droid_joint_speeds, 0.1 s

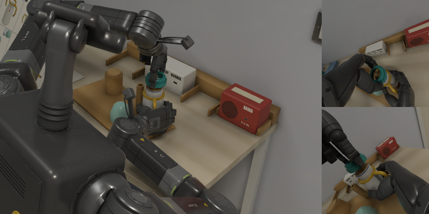R joints 66 -2 -84 102 -16 -83 154, 495 208 75, 51 80 -31, 84 -54 0, 51, tips 15 13 124, 21 79 125, 4 80 125, -12 80 121, -27 75 109. L joints 114 43 -85 115 70 -110 101, 497 208 171, -1 1 -100, -80 -60 0, 51, tips 15 -13 124, 24 -80 126, 6 -79 126, -10 -42 56, -22 -41 51. Torso joints 179. Base. Camera -353 -722 957, 56 59 -57, 76 -65 7

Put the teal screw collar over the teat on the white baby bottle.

[-0.01, 0.00, 0.00, -0.01, 0.00, 0.01, 0.01, 0.62, 0.000, 0.000, 0.000, 0.000, 0.000, 0.000, 0.000, 0.000, 0.000, 0.000, 0.000, 0.000, 0.000, 0.000, 0.000, 0.03, 0.00, -0.05, 0.00, 0.01, 0.03, 0.01, 0.62, 0.000, 0.000, 0.000, 0.000, 0.000, 0.000, 0.000, 0.000, 0.000, 0.000, 0.000, 0.000, 0.000, 0.000, 0.000, 0.002, 0.000, 0.000, 0.00]
